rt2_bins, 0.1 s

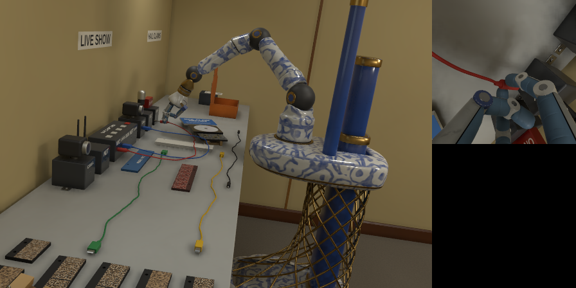R 623 -202 53, 42 0 -91, 91 0 42, 19, tips 0 28 102, 11 4 146, -12 4 146. Base. Camera 254 1697 508, 7 -96 -27, -99 -10 12

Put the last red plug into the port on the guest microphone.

0 130 129 127 128 128 128 247 128 128 128 128 128 128 128 128 128 128 128 128
